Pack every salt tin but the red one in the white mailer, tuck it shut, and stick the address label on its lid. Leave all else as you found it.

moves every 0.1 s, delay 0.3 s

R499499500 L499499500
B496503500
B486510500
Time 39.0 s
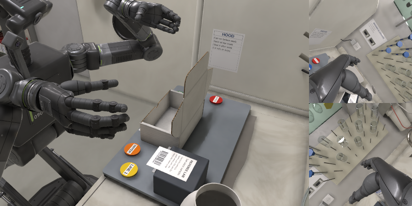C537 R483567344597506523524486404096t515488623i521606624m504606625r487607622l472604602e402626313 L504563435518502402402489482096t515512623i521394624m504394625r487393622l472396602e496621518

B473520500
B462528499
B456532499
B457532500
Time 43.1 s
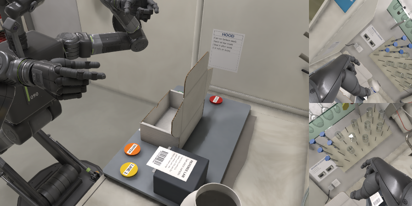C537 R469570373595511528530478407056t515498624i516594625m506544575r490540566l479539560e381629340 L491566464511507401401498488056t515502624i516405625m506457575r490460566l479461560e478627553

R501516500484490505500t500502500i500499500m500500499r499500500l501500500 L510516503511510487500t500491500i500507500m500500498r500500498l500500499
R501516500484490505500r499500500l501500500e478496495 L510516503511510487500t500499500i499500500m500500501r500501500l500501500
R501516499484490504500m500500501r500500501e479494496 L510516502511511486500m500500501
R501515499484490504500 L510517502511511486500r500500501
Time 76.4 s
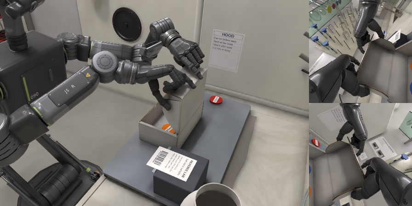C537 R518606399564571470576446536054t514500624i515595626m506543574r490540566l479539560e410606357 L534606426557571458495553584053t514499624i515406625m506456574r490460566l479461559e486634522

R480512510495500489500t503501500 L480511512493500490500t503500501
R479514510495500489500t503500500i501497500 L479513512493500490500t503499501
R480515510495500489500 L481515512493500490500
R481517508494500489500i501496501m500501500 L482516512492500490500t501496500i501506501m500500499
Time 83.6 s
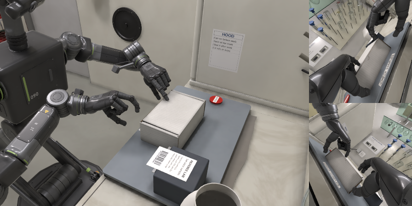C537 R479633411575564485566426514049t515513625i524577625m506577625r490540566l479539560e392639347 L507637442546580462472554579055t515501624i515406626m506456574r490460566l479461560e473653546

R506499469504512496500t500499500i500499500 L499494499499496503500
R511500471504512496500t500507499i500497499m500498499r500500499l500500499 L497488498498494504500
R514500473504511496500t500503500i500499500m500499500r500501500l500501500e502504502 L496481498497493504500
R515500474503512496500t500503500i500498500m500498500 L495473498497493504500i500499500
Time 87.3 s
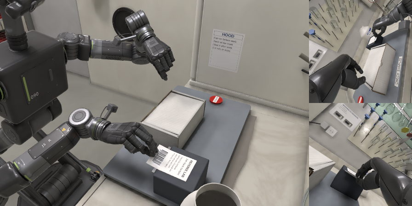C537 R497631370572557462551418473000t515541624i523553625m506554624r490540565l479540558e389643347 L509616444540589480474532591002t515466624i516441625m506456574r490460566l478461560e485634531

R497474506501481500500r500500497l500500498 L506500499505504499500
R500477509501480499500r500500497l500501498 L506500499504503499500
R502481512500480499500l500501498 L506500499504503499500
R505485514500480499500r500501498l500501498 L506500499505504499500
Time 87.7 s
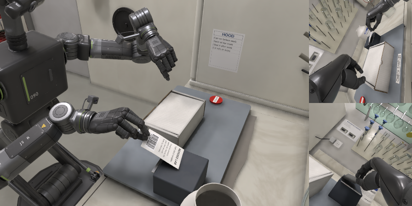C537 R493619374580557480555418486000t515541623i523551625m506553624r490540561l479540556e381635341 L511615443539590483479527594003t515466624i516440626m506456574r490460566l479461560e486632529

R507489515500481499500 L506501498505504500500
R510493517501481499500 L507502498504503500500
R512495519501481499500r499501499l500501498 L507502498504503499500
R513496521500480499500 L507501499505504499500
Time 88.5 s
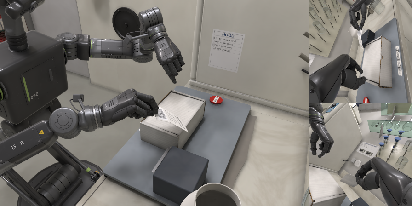C537 R499610388579555525553417516000t515541623i523551625m506553624r490541557l478542551e379619338 L517617442540591492489514598003t515466624i516440626m506456574r490460566l479461560e487628525

R514498520500481500500 L506503496505504500500
R514498521500481500500 L506504494504504499500
R514497521500481499500 L506504492504503499500
R514498521500481499500 L504504490504503499500
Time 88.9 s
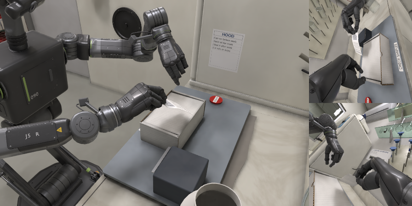C537 R504608395572554544547416527000t515541623i524551625m506553624r490543556l478542550e387598344 L520618441540591495493508599003t515466624i516440626m506456574r490460566l479461560e488626522

R513502520500482499500 L502505489503502499500
R510512517500485500500 L500506488
R506521512500489500500 L499505487
R501526504500494500500 L498504488500500500500
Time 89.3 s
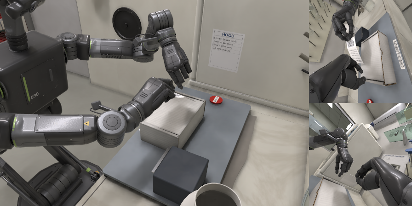C537 R511607405556553563536415539000t515541623i524551625m506553624r490543556l478542550e401593354 L523620438540592499499501600003t515466624i516440626m506456574r490460566l479461560e488625518

R497527497 L497503489
R494525493 L497502491
R493524493 L498502493
R495520493 L498502495
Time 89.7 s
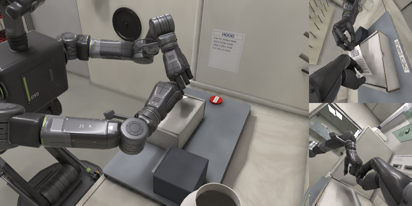C537 R513613411545553571529415545000t515541623i524551625m506553624r490543556l478542550e411599361 L524623433541591500500500600003t515466624i516440626m506456574r490460566l479461560e488625514

R496517495 L499501496
R497509497
hold
R498499500
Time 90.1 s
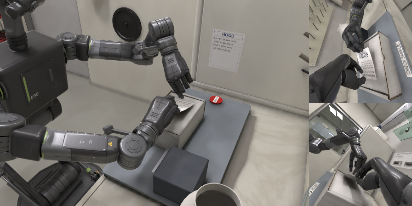C537 R512624408545553572528415545000t515541623i524551625m506553624r490543556l478542550e411605359 L523624430541591500500500600003t515466624i516440626m506456574r490460566l479461560e488626512

hold
hold
Rt501504499i499497499m500498499 L500506497
Rt500499500i500499500m500499500 L500513495
R499499501i500501500m500501500 L500515495
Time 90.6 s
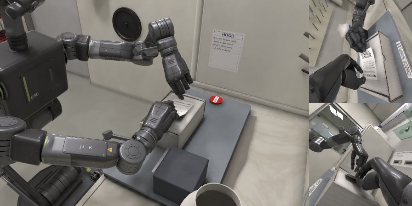C537 R511628407545553572528415545000t515541623i524551625m506553624r490543556l478542550e410606358 L523624429541591500500500600003t515466624i516440626m506456574r490460566l479461560e488626512

R500498501t500498500i500502500m500502500 L500512497
R500497502t500498500i500503500m500503500 L499509499
R500497502t500497500i500504500m500504500 L499507500
R499498502t500493500i500508500m500506500r500498503l500499503 L499506501
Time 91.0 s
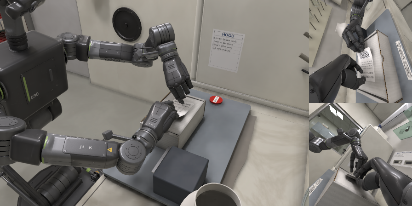C537 R511628407545553572529415545000t515539624i524551625m506553624r490543556l478542550e410607358 L523629427541591500500500600003t515466624i516440626m506456574r490460566l479461560e488628511

Rt500492500r500497504
Rt500492501m500503501r500498506l501498506
R500499500t501495501l500499503
Rt501497501m500501501 Li500499500
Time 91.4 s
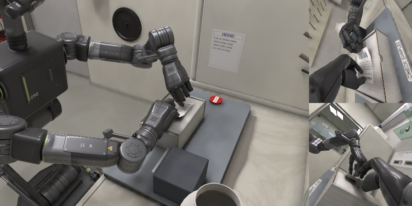C537 R511627407545553572528415545004t515537624i524555625m506557624r490543556l478542551e411606359 L523631427541591500500501600003t515466624i516440625m506456574r490460566l479461560e487630512

Ri500501500r500500502l500500502
Rr500500502
R500498501496500502500t500501500r500500502
R500497503490500506500t500502500r500500502l500500502 L500507501
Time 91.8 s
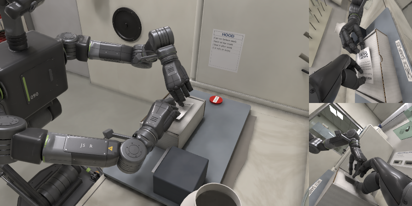C537 R512627408545553572528415545018t515528625i524561625m506561625r490540562l478540556e411607359 L523631427541591499500501600003t515466624i516440625m506456574r490460566l479461560e487630512

R501497504485500509500t500502500r500500502 Lt500495499i500504499m500500499r500500499l500500499
R501497504484500510500t500502500l501500501 Lt501491498i501508498m500500497r500500497l500500497
R501498503483500510500t501502500 Lt501490497i501510497
R501498503483500510500l501499501e506478517 Lt500504501i500499501m500500501r500500501l500500501
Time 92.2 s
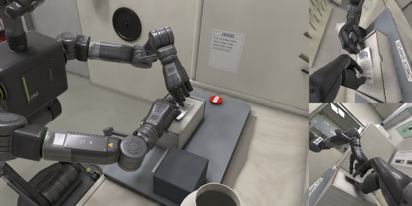C537 R512627408543559568532419550018t515528625i524562625m506561625r490540565l478540558e411603360 L523631427541591499500501600003t515467624i516440625m506456575r490460566l479461560e487630512

R500498502484500510500t500502500 L499507502i499497501l500500502
R499498500486500509500e504488513 Li499496501
R498498498488500507500 Li500496501
R497499496492500504500 Lt500502501i499496501
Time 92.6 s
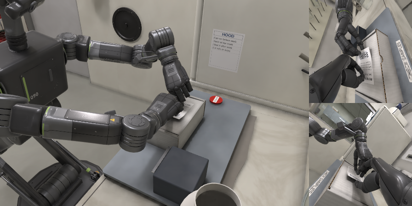C537 R512628408533579552542438567016t515531625i524562625m506561625r490540566l479540559e413592366 L524631426542591499500501600000t516459622i516443624m506456572r490460564l479461557e487630512

R496498494496500502500e500500499
R495497492e496503494 Lt500503501
R493496489e494504490
R491494488501500499500e491503487
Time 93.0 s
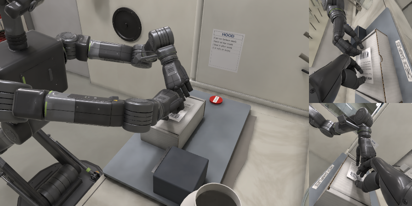C537 R511628407524589538547455576014t515532625i524562625m506561625r490540566l479539560e415588370 L523631427542591499500501600002t515465624i516441625m506456574r490460566l479461559e487630512

R492495489e493502490 Lt500504501i499495502
hold
hold
Lt501503500i499494501
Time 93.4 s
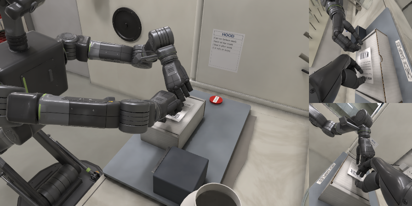C537 R509627403524589538547455576014t515532625i524562625m506561625r490540566l479539560e412589366 L523631427541591499500501600002t515465624i516441625m506456574r490460566l479461559e487630512

L500508501i499494501
R498498498t500498500i500502500m500503500 L500507501t501503500i499492501
R494494491t500492500i500508500m500508500 L500499500i499492501
R488490482t500487500i500513500m500513500 L498492497i499491501
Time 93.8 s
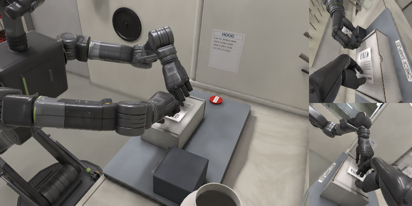C537 R508626402524589538547455576014t515532625i524562625m506561625r490540566l479539560e411589365 L523631427542591499500501600004t514468625i516441626m506456574r490460566l479461559e487630512

R483487477501501500500t500483500i500517500m500516500 L490490484501501500500t501501500
R479485477501502499500m500513500 L481493474t500499500i500501500e499491481
R475485481502504498500m500507500 L482503478t500498499i501505499
R473485485504506497500 L491510490t500498500
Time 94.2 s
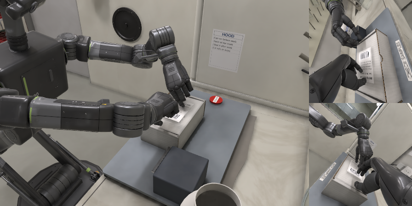C537 R506624398524589538547455576029t515525625i524569625m506569626r490540566l479539560e409588363 L524630427541591500500500600010t515471625i515434626m506456575r490460566l479461559e488629511

R471487489505508496500 L498511499
R471487491505509496500t500499500 Li500501500
R470486491505509496500 L501505502t500499500
R471487491505509496500 L501504501t500495499i501505499m500500499r500500499
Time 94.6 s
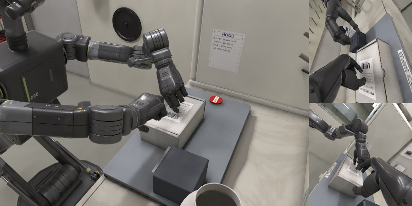C537 R497619390529587540550451571053t515513625i524581625m506581626r490540566l479539560e397584355 L518630419541591500501500600007t515469624i515437625m507456574r490460566l479461559e487628506

R472487492505509496500 L501498501t501490497i502510497m500500497r500500497l500500497
R475489494505508496500 L499492498
R484492497 L491490487t500504501i500498501m500500501r500500501l500500501
R493496500501501499500 L482493476t499508502i498493502l500500502
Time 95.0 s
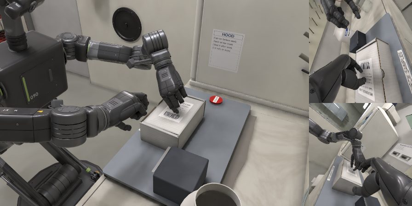C537 R485613386539582541555443561054t515512625i524581625m506581626r490540566l479539560e378582347 L518631419542591500501500600006t515468624i515437625m507456574r490460566l479461559e487628506

R499498501500500500500 L485504480
L493512491r500500501l500500501
L499511499
hold
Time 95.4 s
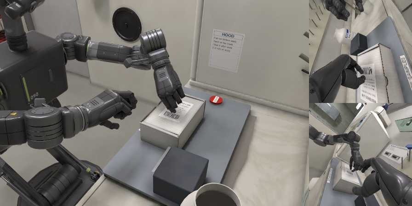C537 R479610384545579542557438554054t515512625i524581625m506581626r490540566l479539560e368583343 L515628413541591500501500600002t515465624i516440625m507456574r490460565l478461559e487626501

L500505502
R500500501 Li500499501
hold
Li500498501
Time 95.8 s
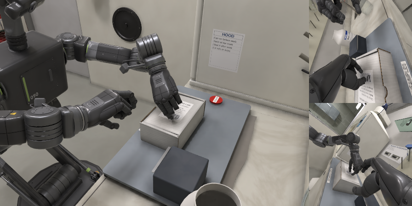C537 R479610384546579542558438554054t515512625i524581625m506581626r490540566l479539560e368583343 L513631411541591500500500600005t515468624i515439625m507456574r490460566l478461559e486628499

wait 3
R500499502 Li499497501
hold
Li499496501
hold
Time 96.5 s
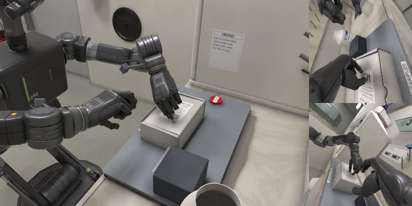C537 R479610384545579542558438554054t515512625i524581625m506581626r490540566l479539560e368583343 L513631411542591499500501600006t515468624i515439625m507456574r490460566l478461559e486628499

hold
L500495501t500505500i499490500
L500484503t500511500i499483500
L498471509t500516500i500479499
L494467519t500515500i500487500
L491470533i500495500
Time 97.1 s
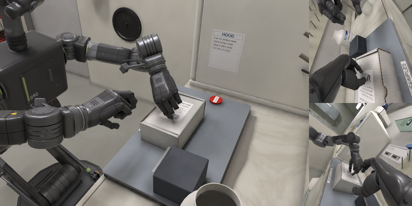C537 R479610384545579542558438554054t515512625i524581625m506581626r490540566l479539560e369583343 L513630411541591500500500600008t515469624i515437626m507456574r490460566l478461559e486627499

L489478544500499500500
L489483551
L488484551
L487484551
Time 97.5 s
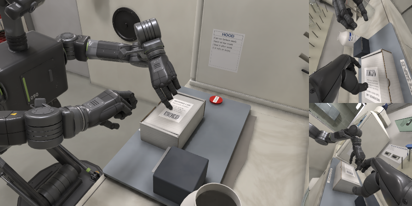C537 R479610384545579542558438554054t515512625i524581625m506581626r490540566l479539560e368583343 L512620415541591500501500600033t515485624i515418625m507456574r490460566l478461559e487622502

L487485548500499501500
L490488539
L493491528
L496495515
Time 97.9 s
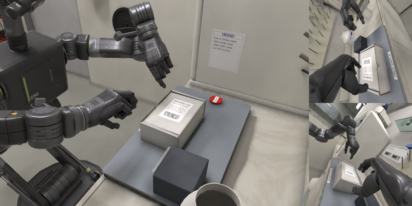C537 R479610384545579542558438554054t515512625i524581625m506581626r490540566l479539560e368583343 L507612438542591500500500600036t515488624i515418625m507456574r490460566l478461559e488621516

hold
L499499501
hold
hold
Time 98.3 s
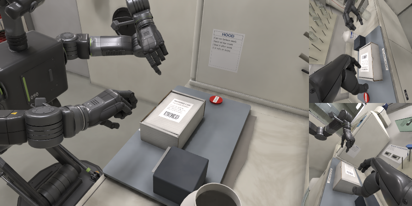C537 R479610384545579542558438554054t515512625i524581625m506581626r490540566l479539560e368583343 L504609450541591500499500600036t515488624i515418625m507456574r490460566l478461559e488621524

hold
hold
L500499502
hold
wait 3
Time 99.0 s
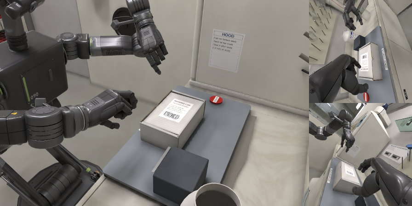C537 R479610384545579542558438554054t515512625i524581625m506581626r490540566l479539560e368583343 L504609450541591501499500600036t515488624i515418625m507456574r490460566l478461559e488621525

hold
hold
hold
hold
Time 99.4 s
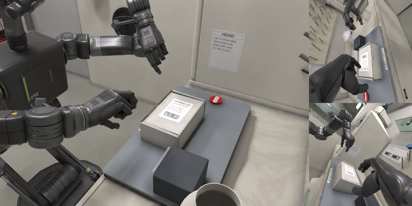C537 R479610384545579542558438554054t515512625i524581625m506581626r490540566l479539560e368583343 L504609450541591501499500600036t515488624i515418625m507456574r490460566l478461559e488621525

hold
hold
hold
hold
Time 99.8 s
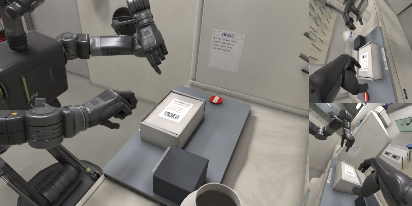C537 R479610384545579542558438554054t515512625i524581625m506581626r490540566l479539560e368583343 L504609450541591501499500600036t515488624i515418625m507456574r490460566l478461559e488621525

done
